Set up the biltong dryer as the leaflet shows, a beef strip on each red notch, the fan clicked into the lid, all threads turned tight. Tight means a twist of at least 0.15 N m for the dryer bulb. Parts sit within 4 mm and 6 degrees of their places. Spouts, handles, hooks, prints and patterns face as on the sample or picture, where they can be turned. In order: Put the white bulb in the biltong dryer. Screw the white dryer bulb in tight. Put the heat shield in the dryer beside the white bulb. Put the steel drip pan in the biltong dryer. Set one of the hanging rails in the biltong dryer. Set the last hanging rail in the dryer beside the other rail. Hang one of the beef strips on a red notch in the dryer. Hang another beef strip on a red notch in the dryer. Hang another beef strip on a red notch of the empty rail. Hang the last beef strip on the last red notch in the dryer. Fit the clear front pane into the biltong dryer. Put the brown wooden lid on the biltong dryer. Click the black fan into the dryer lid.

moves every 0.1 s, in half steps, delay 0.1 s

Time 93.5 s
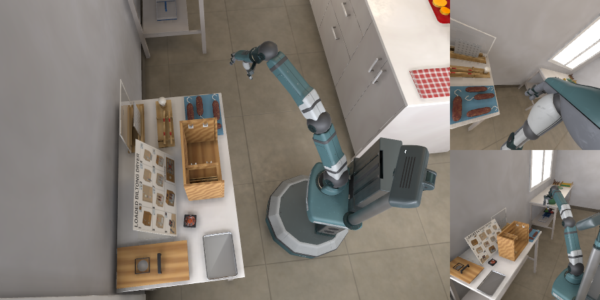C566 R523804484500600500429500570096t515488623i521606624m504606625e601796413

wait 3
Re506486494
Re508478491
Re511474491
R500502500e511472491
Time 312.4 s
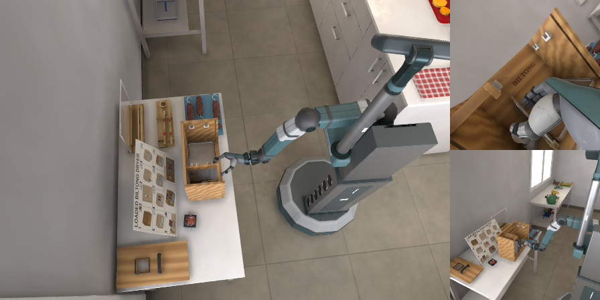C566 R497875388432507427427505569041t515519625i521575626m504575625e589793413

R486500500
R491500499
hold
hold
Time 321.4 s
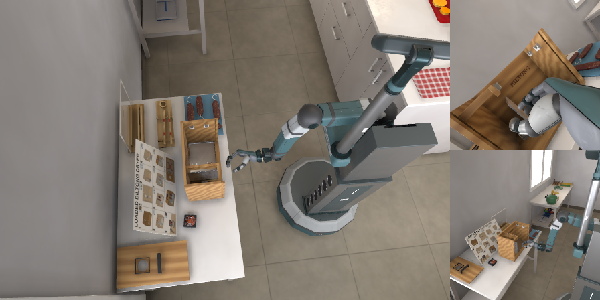C566 R513874392432507427428505569025t515523625i521563626m504565625e590786413

R510498535508506498500
R518496564513510494500
R525496586520514492500
R528496602524516489500
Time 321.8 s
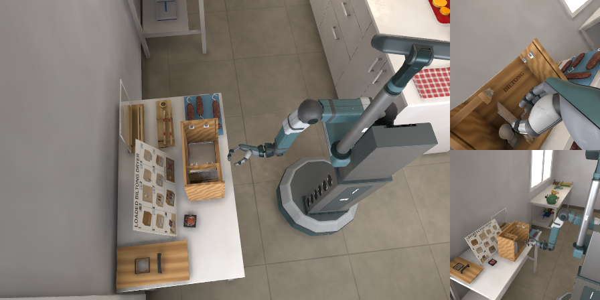C566 R516874404427516433432501574027t515526624i521568626m504568625e590781420

R530496611525518488500
R529496615523518487500
R531496614522518485500
R527496601519516486500
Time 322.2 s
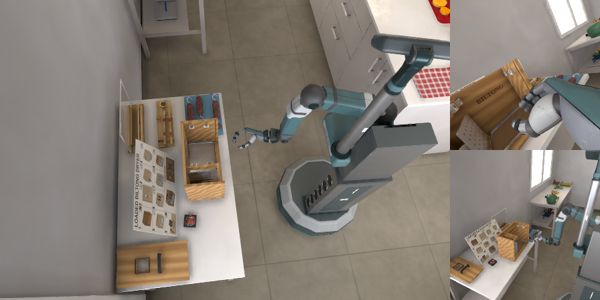C566 R522874426423532446441494580027t515526624i521568626m504568625e591775430

R523496585517512489500
R515498560513508492500
R510498540508506496500
R504500519
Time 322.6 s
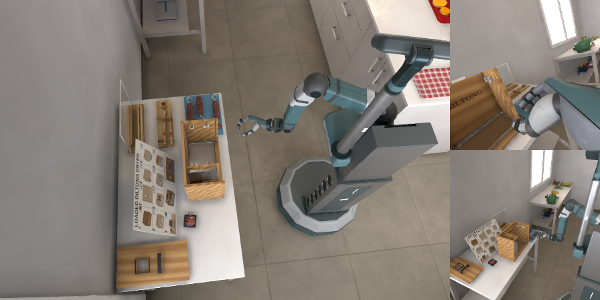C566 R526874442421543456447489584027t515526624i521568626m504568625e594770440

R502500508501502498500
hold
hold
hold
B502500504
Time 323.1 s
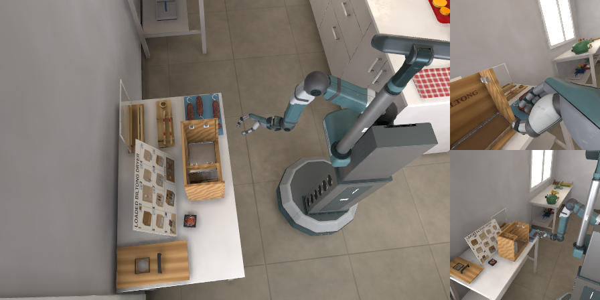C566 R526874444421545457448489584027t515526624i521568626m504568625e595769441

B506500511
B511500520
R500500500 B516500529
R499500497500500500500 B520501537
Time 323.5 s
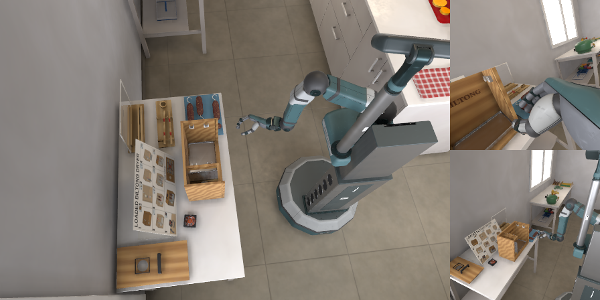C566 R525874441423545454444489582027t515526624i521568626m504568625e593769441

B524501544
B528501549
R500500500500500500500 B532502556
B535502563
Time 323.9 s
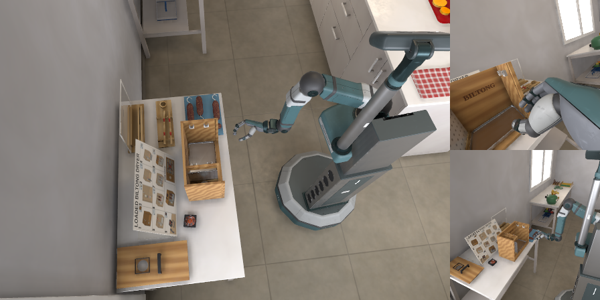C566 R521874432429545445435489575027t515526624i521568626m504568625e589769441

B538502567
B540503571
R500500500 B542503577
B544503579
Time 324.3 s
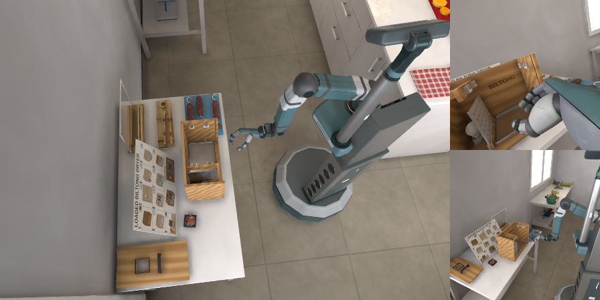C566 R517874415444545430419489558027t515526624i521568626m504568625e581769438

B546503580
B547504583
B547504584
R501500498 B546504583
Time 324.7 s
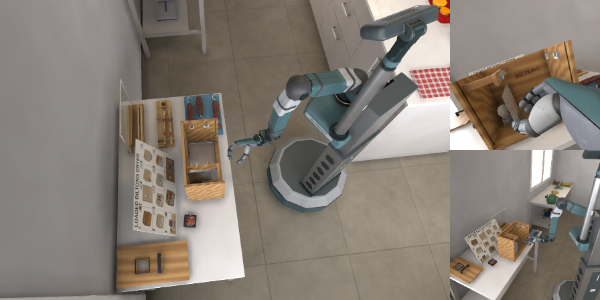C566 R518874396462544419408489537027t515526624i521568626m504568625e574769434

B546504582
B546504580
B544504577
B542503573
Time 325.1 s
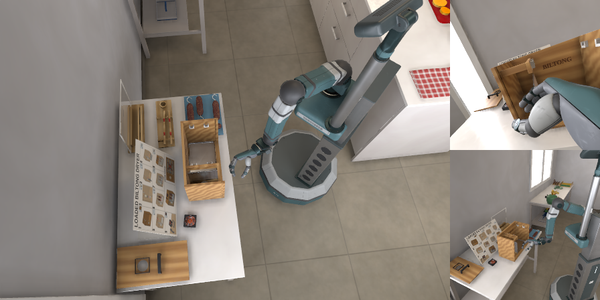C566 R522874380481545413402489516027t515526624i521568626m504568625e569769429

B539503569
B537503565
B534503560
R500500500 B530502552
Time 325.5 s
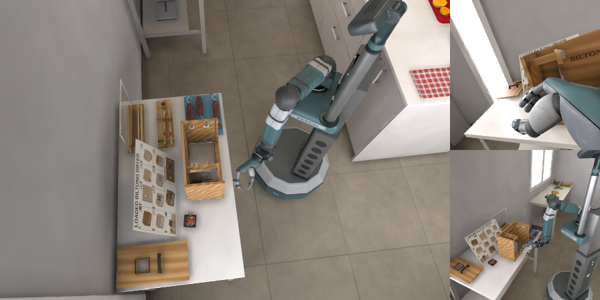C566 R529874365500545410401489494027t515526624i521568626m504568625e564769424

B526502546
B523502540
B519502533
R499500502 B514501524
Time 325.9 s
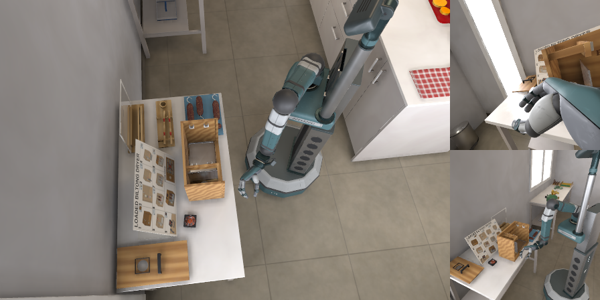C566 R536874355514545412403489479027t515526624i521568626m504568625e562769418

B509501517
R499498502 B505501510
hold
hold
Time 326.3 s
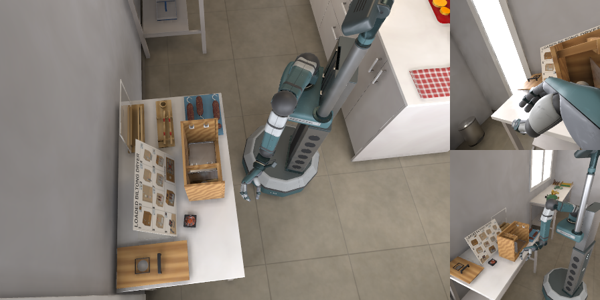C566 R538874353517545412404489475027t515526624i521568626m504568625e561769418

hold
R500478500 B500500500
R500454500
R501424503
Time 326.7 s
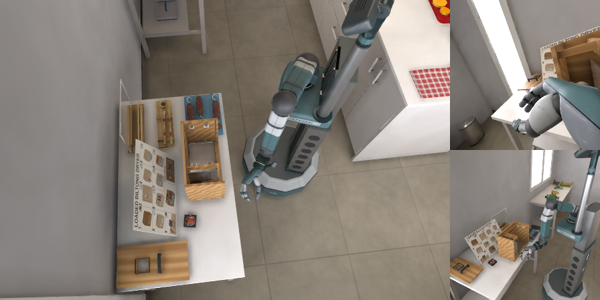C566 R537871353517545412404489475027t515526624i521568626m504568625e562764420

R499400502
R494384506502502501500
R485380516505502503500
R464394536510506507500
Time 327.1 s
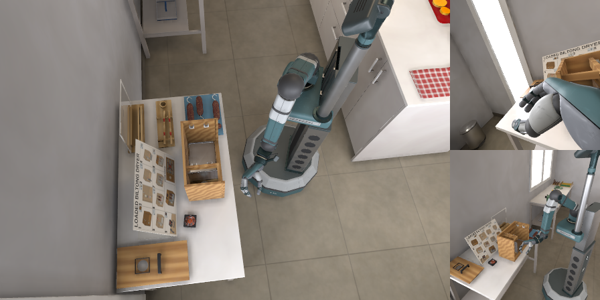C566 R537853354517545412404489476027t515526624i521568626m504568625e565749428

R442414555516510508500
R425446570522514510500
R415474578524514511500
R410490582524516511500
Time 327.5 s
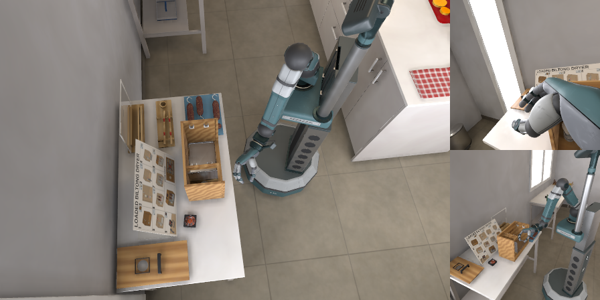C566 R523834367506557418403485482027t515526624i521568626m504568625e569731449

R406496584527516510500
R405496586528514509500
R405498586527514506500
R405498586527514503500
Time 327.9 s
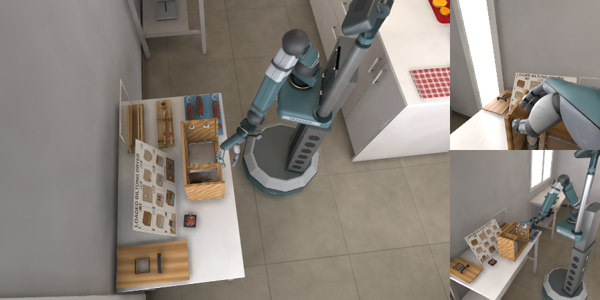C566 R506834382495570429402481488027t515526624i521568626m504568625e566728457

R404498588527512503500
R404496588527512503500
R404496588526510500500
R404498588526510500500
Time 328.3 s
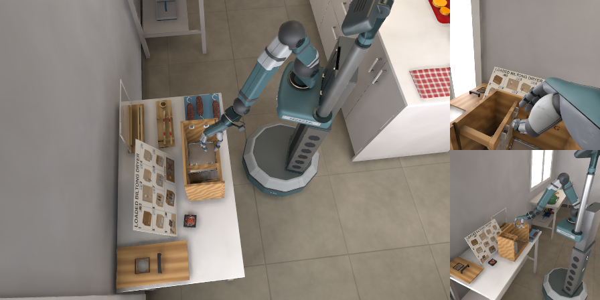C566 R484833403487584447402481494027t515526624i521568626m504568625e562727466

R404498588527508499500
R404498588526506498500
R404498588524506497500
R403498589525504495500
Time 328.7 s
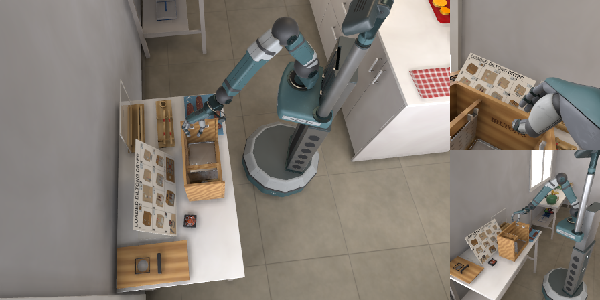C566 R464834421486592464401484496027t515526624i521568626m504568625e555729470

R403498589523502494500
R404498588522502493500
R404500588522500493500
R405506586520498492500
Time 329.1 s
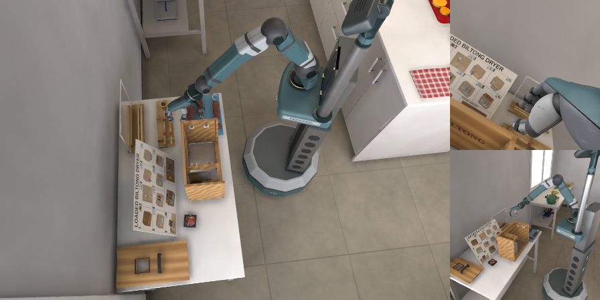C566 R443833439491598481401490495027t515526624i521568626m504568625e544736474

R408516585520498492500
R418544578517498492500
R431574565514496493500
R455600542
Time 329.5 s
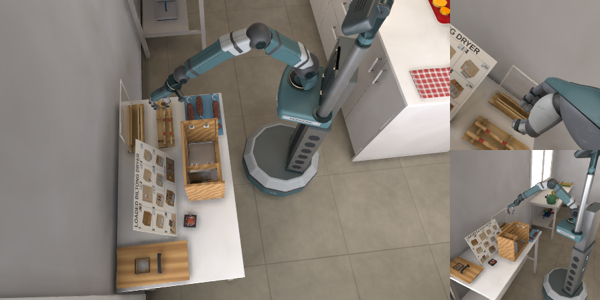C566 R427838455498600492400497493027t515526624i521568626m504568625e534745477

R476616522503500499500
R492624509502500501500
R499626504
R502616501
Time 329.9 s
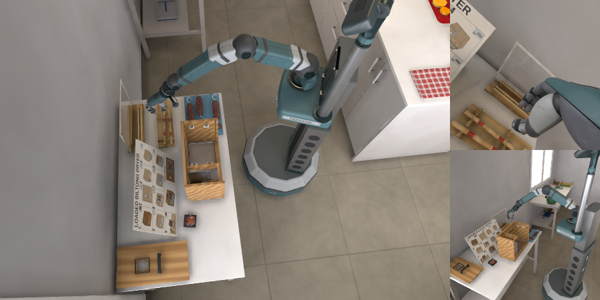C566 R420865461501600497400500491027t515526624i521568626m504568625e520765478

R500600500
R500572500
R502544501
R500518500
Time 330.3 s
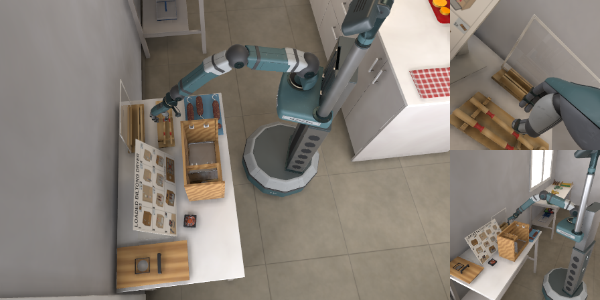C566 R420883461500600497400500491027t515526624i521568626m504568625e517775478

R500506500
hold
hold
R500516500
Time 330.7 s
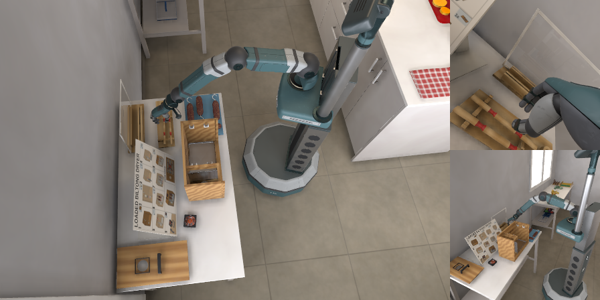C566 R420886461500600497400500492027t515526624i521568626m504568625e516777478

R500534500
R498552499
R496556499
R498552499
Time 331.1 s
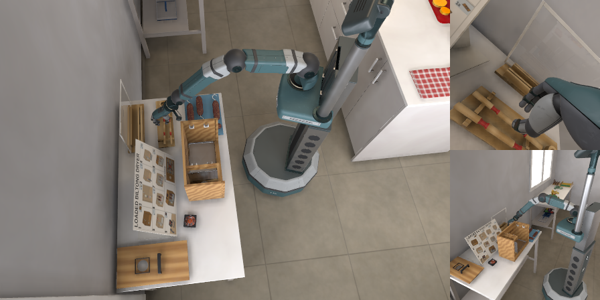C566 R420892461500600497400500492027t515526624i521568626m504568625e515782477

R500540500
R500530500
R500522500
R500510500
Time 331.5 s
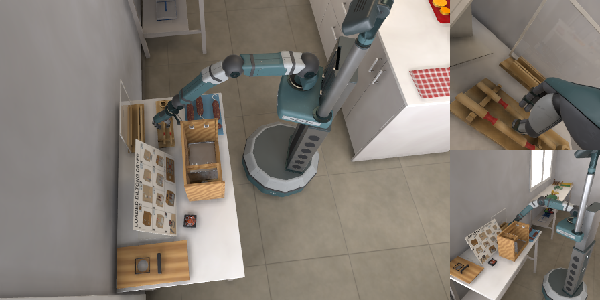C566 R420902461500600497400500491027t515526624i521568626m504568625e513791477

R502504501
hold
hold
Rt500504500i500494500m500495500
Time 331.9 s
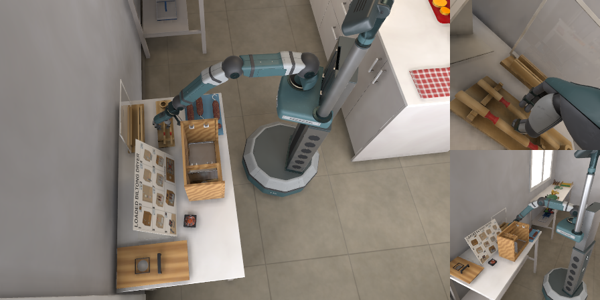C566 R420903461500600497400500492026t515526624i521568626m504568625e513791477

hold
Rt500504500i500494500m500495500
Rt500504500i500494500m500495500
Ri500494500m500495500
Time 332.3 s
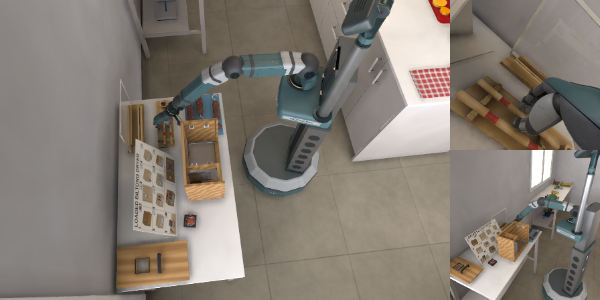C566 R420903461500600497400500492017t516530624i521562626m504563625e513791477

Rt499503500i500493499m500495500
Rt499504500i500493499m500495500
Rt500499500i500498500m500495500
Rm500497500
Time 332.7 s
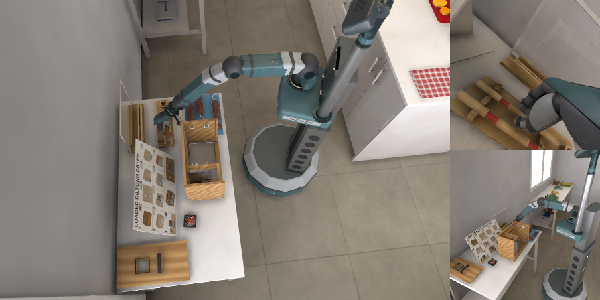C566 R420903461500600497400500492009t515532625i521556626m504557626e513791477

Rt501508498i499496498m500498499
Rt501516495i499491496m500498498
Rt502521493i499488495m501496497
hold
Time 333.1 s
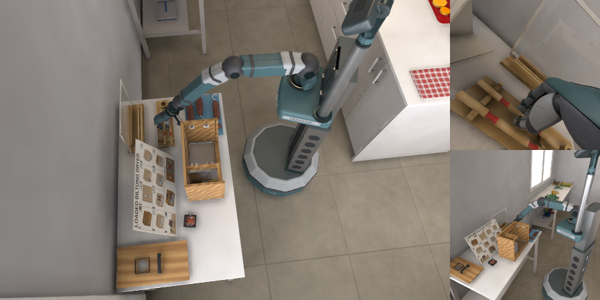C566 R420903461500600497400500492008t515533624i521555625m504556625e513791477

Rt502518494m501494497
hold
hold
R500488500
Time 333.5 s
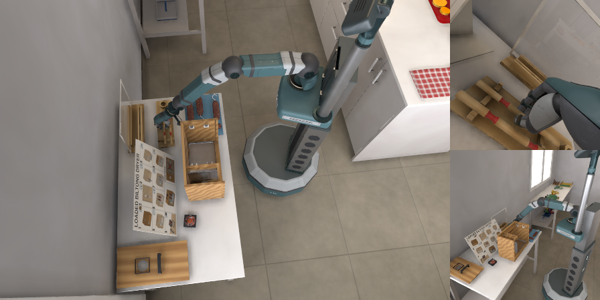C566 R420903461500600497400500492007t515534624i521555625m505556625e513791477

R500476500
R500462500
R500454500
R500458500501498498500
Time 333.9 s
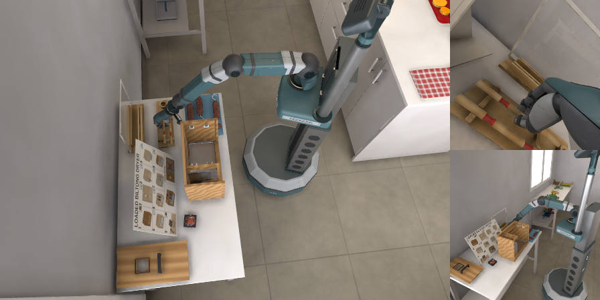C566 R420897461500600497400499492007t515534624i521555625m505556625e514785477

R500470500
R500484500
hold
hold
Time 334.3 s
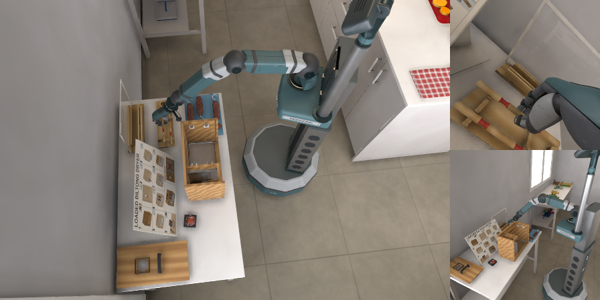C566 R420891461500600497400500491007t515534624i521555625m505556625e515782477

hold
hold
R496480499
R489456498
R482428498
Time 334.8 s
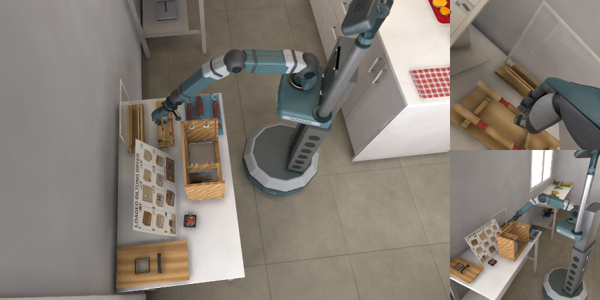C566 R419889461500600497400500491007t515534624i521555625m505556625e515781477

R478406497
R473388497
R472380496
R472380496
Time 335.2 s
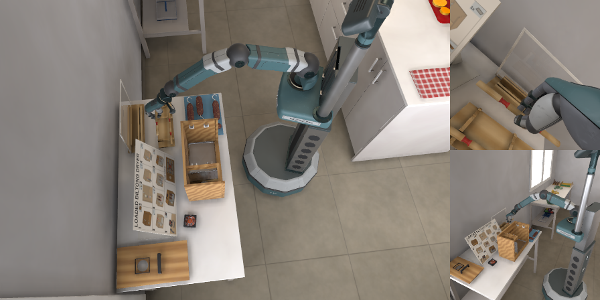C566 R414868460500600497400500491007t515534624i521555625m505556625e518772478

R473380494501498498500
R476378489506492499500
R485380483511484498500
R498392474518470495500
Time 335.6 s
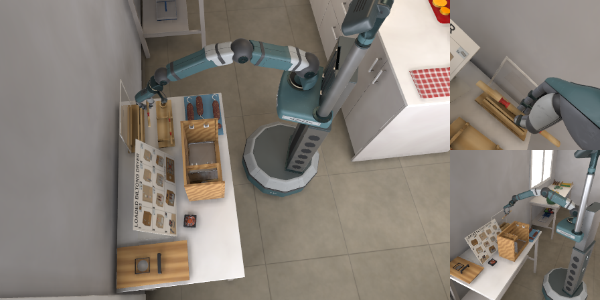C566 R409842458501600500401501487007t515534624i521555625m505556625e520765478

R510412466524460492500
R523440462527452492500
R531468463529450493500
R536490464527450492500
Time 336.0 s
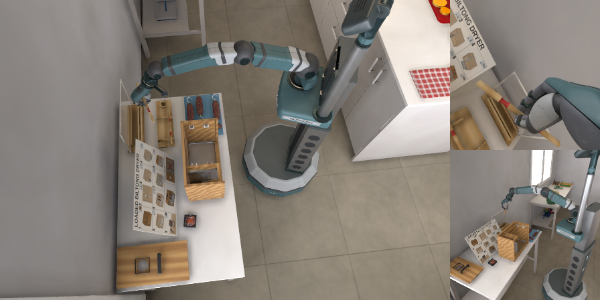C566 R413825451503598522412513454007t515534624i521555625m505556625e522763473

R540500464527450492500
R543508464526448493500
R544512466524448492500
R544514466524448492500
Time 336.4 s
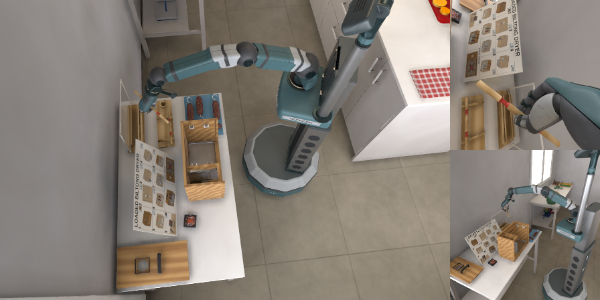C566 R420826445497592538432526431007t515534624i521555625m505556625e524761470

R544516466522448493500
R546514466522448493500
R545512468522446493500
R545514468519446493500
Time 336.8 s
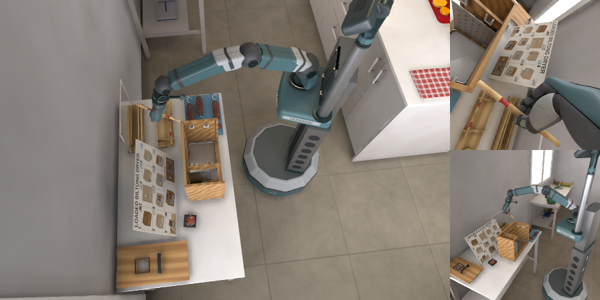C566 R429828439484586549465542416007t515534624i521555625m505556625e527757466

R544514469519446493500
R546514470519446493500
R546512470517446492500
R546512470517444492500
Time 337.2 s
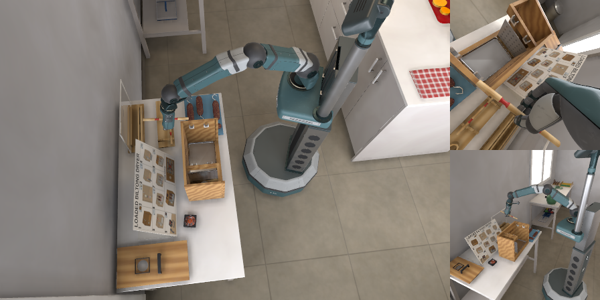C566 R439831432465579550506555417007t515534624i521555625m505556625e532752461

R545514472515444491500
R545514472514444493500
R545512472513446492500
R545512472513444492500
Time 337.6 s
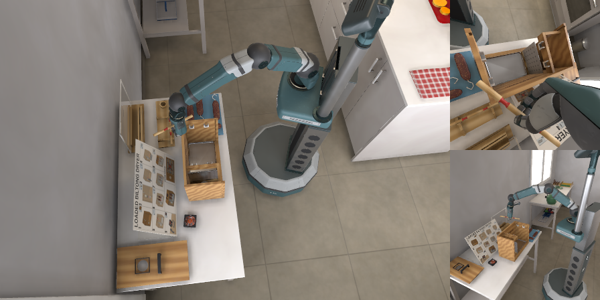C566 R447834426451576542538562431007t515534624i521555625m505556625e535750459

R544512474513444492500
R544512474511444491500
R543512475510444492500
R543512475508444491500
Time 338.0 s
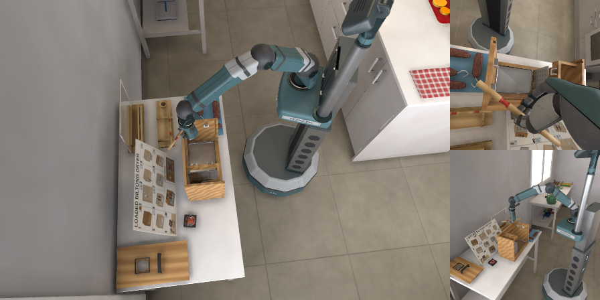C566 R456837420442577526565564458007t515534624i521555625m505556625e539748456

R541512474509444489500
R538512475508448488500
R536510478507452490500
R527506484504464493500
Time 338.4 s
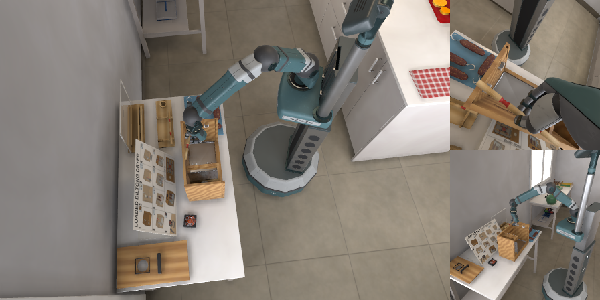C566 R466840413441581504581559496007t515534624i521555625m505556625e542746453

R515504491502476497500
R508504496
R503502499501498498500
R500498500
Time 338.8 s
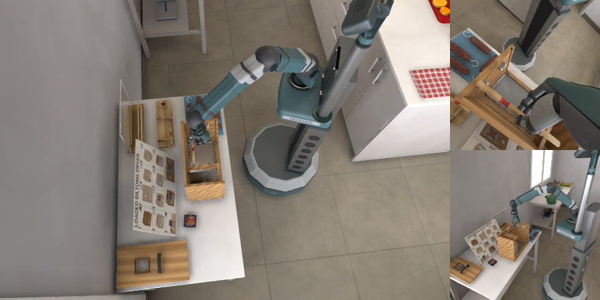C566 R468840411442582499582557505007t515534624i521555625m505556625e543746452

R500498500500500500500
R500504500
R499520502
R499538502
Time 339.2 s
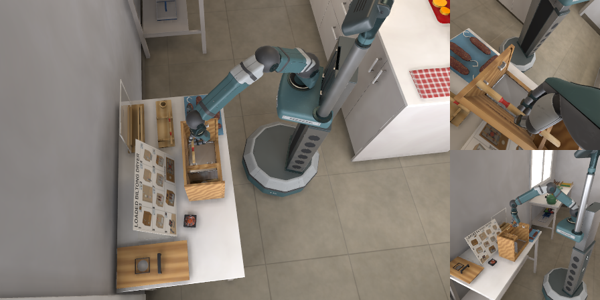C566 R468841411442582499582558505007t515534624i521555625m505556625e543746452

R498546503
R498546506
R500538507
R501530506
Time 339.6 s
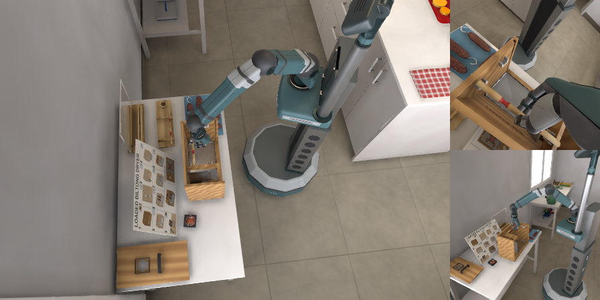C566 R468851412443582499582557505007t515534624i521555625m505556625e540750450

R501522503
R501518503
R500512500
R500504500
